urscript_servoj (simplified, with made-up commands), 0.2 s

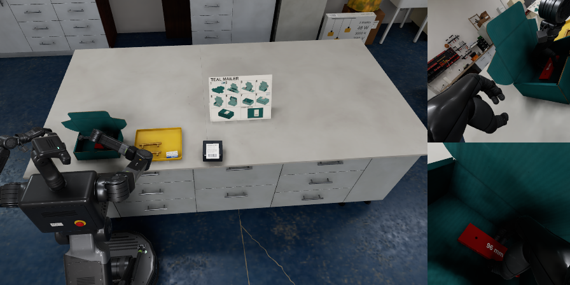R joints 62 14 -66 88 25 -85 62, 558 -12 18, 0 -1 -100, 100 -1 0, 34, tips 15 20 124, 24 69 125, 6 69 125, -10 42 56, -22 41 51. L joints 27 57 -9 110 83 -56 -18, 506 275 152, 32 -28 -90, -69 59 -43, 24, tips 15 -27 124, 24 -66 125, 6 -66 125, -10 -40 66, -21 -39 60. Torso joints 273. Base. Camera -705 -598 1466, 65 -5 -76, -8 -100 0
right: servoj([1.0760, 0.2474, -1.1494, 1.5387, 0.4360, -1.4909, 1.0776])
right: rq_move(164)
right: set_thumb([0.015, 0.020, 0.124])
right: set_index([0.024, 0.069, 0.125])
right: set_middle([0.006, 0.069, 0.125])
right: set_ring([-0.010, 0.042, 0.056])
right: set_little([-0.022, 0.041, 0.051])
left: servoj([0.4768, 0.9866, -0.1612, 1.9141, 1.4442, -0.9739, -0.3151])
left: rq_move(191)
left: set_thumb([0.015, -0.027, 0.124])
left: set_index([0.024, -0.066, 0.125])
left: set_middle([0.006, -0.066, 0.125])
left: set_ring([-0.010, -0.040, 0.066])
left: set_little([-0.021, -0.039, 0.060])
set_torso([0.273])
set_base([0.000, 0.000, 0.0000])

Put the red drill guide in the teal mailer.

right: servoj([1.0711, 0.2450, -1.1515, 1.5311, 0.4310, -1.4815, 1.0781])
right: rq_move(203)
right: set_thumb([0.017, 0.045, 0.118])
right: set_index([0.022, 0.056, 0.122])
right: set_middle([0.006, 0.059, 0.122])
right: set_little([-0.021, 0.041, 0.051])
left: servoj([0.4780, 0.9857, -0.1623, 1.9117, 1.4445, -0.9741, -0.3170])
left: set_index([0.024, -0.066, 0.126])
